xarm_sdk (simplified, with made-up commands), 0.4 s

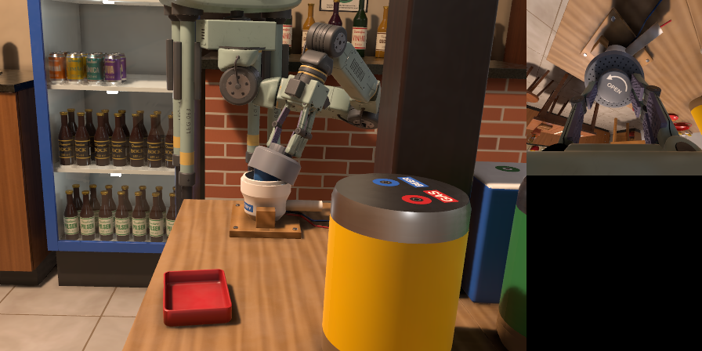R 641 0 177, 14 -40 -90, 87 48 -8, 53. Camera 1733 -359 427, -93 27 -27, 27 96 3
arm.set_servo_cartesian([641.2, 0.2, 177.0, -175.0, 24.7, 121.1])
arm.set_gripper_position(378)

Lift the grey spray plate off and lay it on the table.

arm.set_servo_cartesian([642.0, -1.8, 183.0, -175.2, 23.6, 121.0])
arm.set_gripper_position(294)
